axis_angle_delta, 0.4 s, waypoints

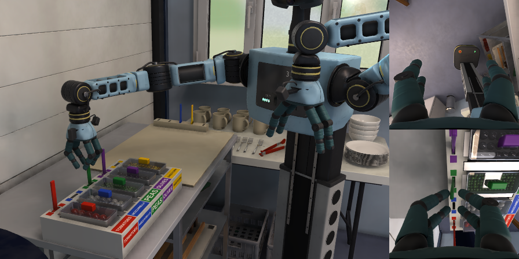R 605 -352 155, -1 2 -100, -50 86 2, 14, tips 18 -15 131, 19 15 131, -19 15 131, -19 -15 131. L 347 221 338, 0 0 -100, 0 -100 0, 112, tips 19 66 131, 19 -66 131, -19 -66 131, -19 66 131. Base. Camera 1047 666 619, -62 -71 -32, -76 65 1

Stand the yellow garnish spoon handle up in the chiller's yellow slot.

right position: 0.0 0.1 3.7; gripper: 1.4; thumb: 0.0 0.0 0.0; index: 0.0 0.1 0.0; middle: 0.0 0.0 0.0; ring: 0.0 0.0 0.0
left position: 0.0 0.0 0.0
base: 0.0 0.0 0.0
